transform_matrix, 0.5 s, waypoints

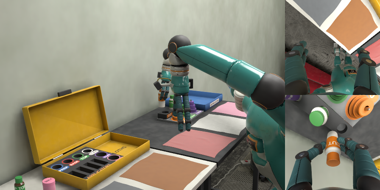R 446 -573 123, 18 0 -98, -2 100 0, 27, tips 0 -23 145, 12 19 146, -12 23 147. L 502 208 247, 0 0 -100, 0 -100 0, 126, tips 0 75 145, 12 -74 147, -12 -74 147. Base. Camera 708 1255 597, -8 -97 -24, -100 9 -3
right matrix: -0.984 -0.020 0.179 0.446 -0.020 1.000 0.001 -0.573 -0.179 -0.002 -0.984 0.123; gripper: 0.027; thumb: 0.000 -0.023 0.145; index: 0.012 0.019 0.146; middle: -0.012 0.023 0.147
left matrix: 1.000 0.001 0.000 0.502 0.001 -1.000 -0.001 0.208 0.000 0.001 -1.000 0.247; gripper: 0.126; thumb: 0.000 0.075 0.145; index: 0.012 -0.074 0.147; middle: -0.012 -0.074 0.147
base: 0.000 0.000 0.000

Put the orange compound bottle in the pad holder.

right matrix: -0.980 -0.094 0.175 0.434 -0.092 0.996 0.018 -0.538 -0.176 0.001 -0.984 0.117; gripper: 0.012; thumb: 0.000 -0.011 0.141; index: 0.012 0.010 0.143; middle: -0.012 0.013 0.144
